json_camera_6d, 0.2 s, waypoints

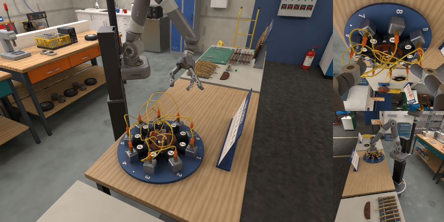R 83 -154 1175, -25 97 3, 90 24 -36, 80, tips 0 -53 176, 30 125 157, 0 51 178, -30 124 157. Base. Camera 1644, 0 -83 -56
{"arm": {"position": [0.083, -0.154, 1.175], "rotation": [0.351, 0.064, 0.934, 0.903, 0.239, -0.356], "gripper": 0.080, "thumb": [0.000, -0.053, 0.176], "index": [0.030, 0.125, 0.157], "middle": [0.000, 0.051, 0.178], "ring": [-0.030, 0.124, 0.157]}, "base": [0.000, 0.000, 0.000]}

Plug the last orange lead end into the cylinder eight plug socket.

{"done": true}
